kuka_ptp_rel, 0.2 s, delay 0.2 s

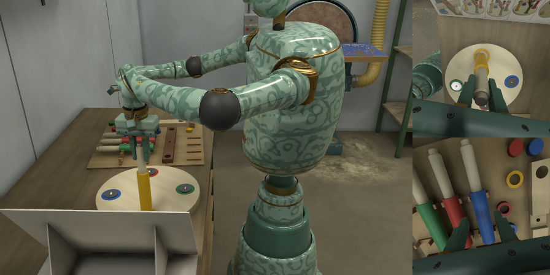R joints 65 31 -53 58 95 -113 58, 585 -313 100, 0 0 -100, -4 -100 0, 47. L joints 100 47 -95 97 128 -108 159, 490 250 238, 0 1 -100, 96 -27 -1, 23. Torso joints 391. Base. Camera 359 1213 769, -5 -89 -45, -100 7 -2

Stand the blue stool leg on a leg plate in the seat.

L: PTP_REL {A1 -0.08, A2 0.11, A3 -0.05, A4 0.24, A5 -0.16, A6 0.15, A7 0.06}
L: GRIP(0.0)
